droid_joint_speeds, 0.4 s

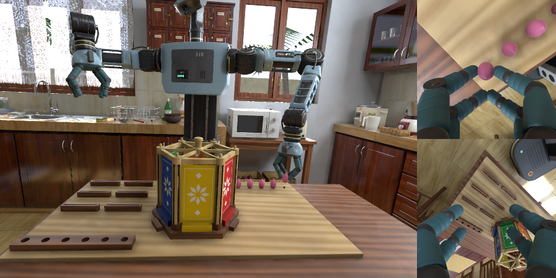R joints 83 69 -72 115 -86 92 81, 444 -256 343, 9 13 -99, -82 57 0, 60, tips 19 -38 131, 19 38 131, -19 38 131, -19 -38 131. L joints 60 98 -110 117 -114 40 -87, 263 431 61, 6 -3 -100, -42 -91 0, 17, tips 19 16 130, 19 -18 131, -19 -5 127, -19 7 127. Torso joints 819. Base. Camera 1070 273 347, -96 -18 -20, -20 98 4

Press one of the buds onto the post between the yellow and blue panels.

[0.00, -0.01, 0.00, -0.01, 0.00, 0.01, 0.00, 0.46, 0.000, 0.000, 0.000, 0.000, 0.000, 0.000, 0.000, 0.000, 0.000, 0.000, 0.000, 0.000, 0.42, 0.23, 0.38, 0.39, 0.37, 0.75, -0.07, 0.98, 0.000, 0.000, 0.000, 0.000, 0.000, 0.000, 0.000, 0.000, 0.000, 0.000, 0.000, 0.000, -0.002, 0.000, 0.000, 0.000]
